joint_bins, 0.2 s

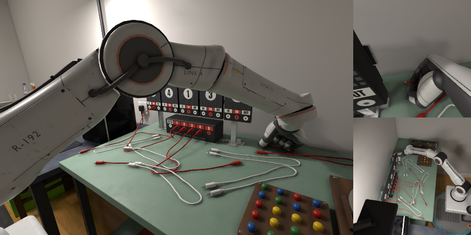R joints 32 50 64 -116 -44 164, 840 -294 778, 27 50 -83, 89 -46 1, 0, tips 25 52 154, 26 77 156, 9 62 95, -14 57 85, -30 57 76. Torso joints 328. Base. Camera 125 -385 1097, 77 58 -28, 59 -81 -6

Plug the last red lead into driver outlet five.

128 127 129 128 128 128 0 128 128 128 128 128 128 128 128 126 128 128 127 128 128 127 128 128 128 128
